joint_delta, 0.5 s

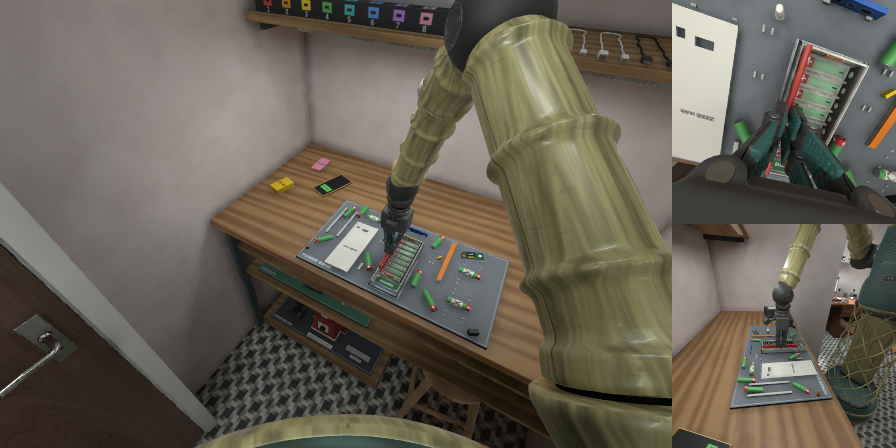R joints 119 0 -1 93 0 -27 35, 788 -230 68, 0 -1 -100, -57 -82 1, 5. Torso joints 794. Base. Camera 133 -6 797, 72 -5 -69, -7 -100 0

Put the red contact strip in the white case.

R489500500493500503499495 B500500500
